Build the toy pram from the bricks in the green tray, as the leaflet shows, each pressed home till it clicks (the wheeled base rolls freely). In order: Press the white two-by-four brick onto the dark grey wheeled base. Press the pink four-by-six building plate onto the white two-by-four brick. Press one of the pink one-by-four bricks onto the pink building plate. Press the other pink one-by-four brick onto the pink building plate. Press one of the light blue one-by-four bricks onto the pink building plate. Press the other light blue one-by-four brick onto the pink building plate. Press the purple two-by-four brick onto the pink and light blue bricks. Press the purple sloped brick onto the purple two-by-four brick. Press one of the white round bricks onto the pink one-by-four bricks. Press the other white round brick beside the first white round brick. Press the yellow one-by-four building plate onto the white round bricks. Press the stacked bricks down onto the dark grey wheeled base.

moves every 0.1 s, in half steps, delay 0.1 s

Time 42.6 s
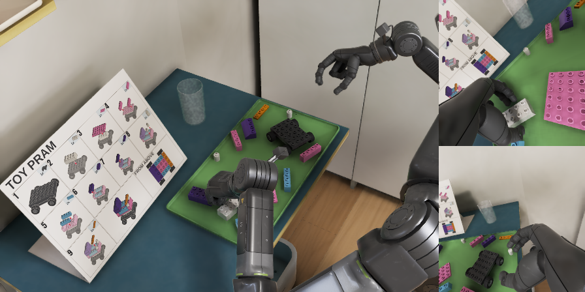C546 R554724517442564450434500575044t515517624i524576625m506577625r490540566l479539559e658743505 L486751441500600500572500431045t515483624i524423625m506423625r490459566l479461559e502730350

hold
hold
Lt500495500i500505500m500505500
hold
Lm500505500
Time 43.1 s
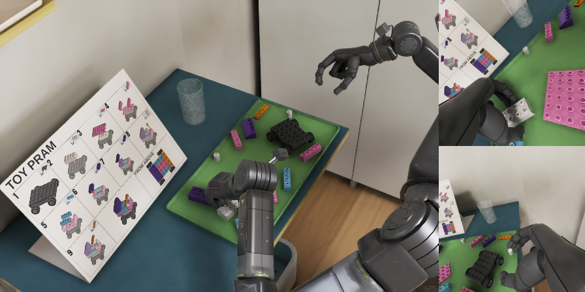C546 R554724517442564450434500575044t515517624i524576625m506577625r490540566l479539559e658743505 L486752441500600500572500431041t515481624i524426625m506426625r490459566l479461559e502730350

Lt500497500i500504500m500505500
Lt500497500i500504500m500505500
Lt500497500i500504500m500505500
Lt500497500i500504500m500505500
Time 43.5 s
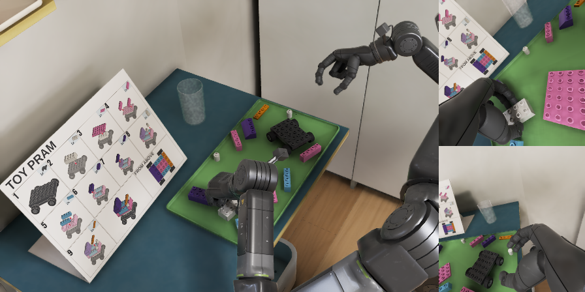C546 R554724517442564450434500575044t515517624i524576625m506577625r490540566l479539559e658743505 L486752441500600500572500431031t515477624i524431625m506432625r490459566l479461559e502730350

Lt500501500i500504500m501500500
Li500502500m500499500
Lt500492499i499502500m500504499r500500499
Lt501483496i499505498m499508497r500500497l500500498
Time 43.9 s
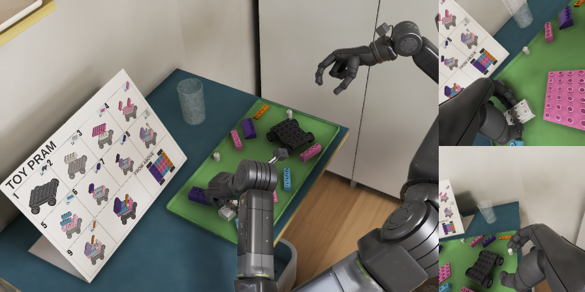C546 R554724517442564450434500575044t515517624i524576625m506577625r490540566l479539559e658743505 L486751441500600500572500431030t515479624i524434625m506433625r490459566l479461559e502730350

Lt502478494i499508497m500510496l501500497
Lt502481495i499509497r500500497
Lt501481495m500510496r500500497l501499497
Li499510498
Lr500500497l500500498
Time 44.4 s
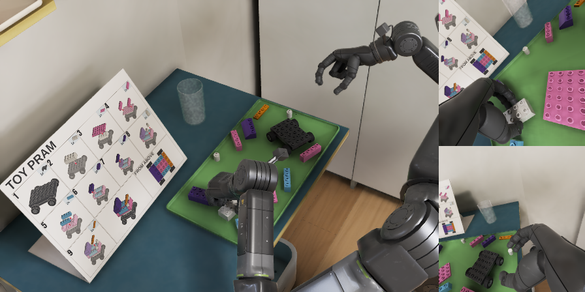C546 R554724517442564450434500575044t515517624i524576625m506577625r490540566l479539559e658743505 L486752441500600500572500431026t516475624i524434625m507434625r490460562l479461556e502730350

Li499509498r500500497l500500498
L501492503500506500500
L503478505500514500500
L508470513500524500500r500499498l500499498
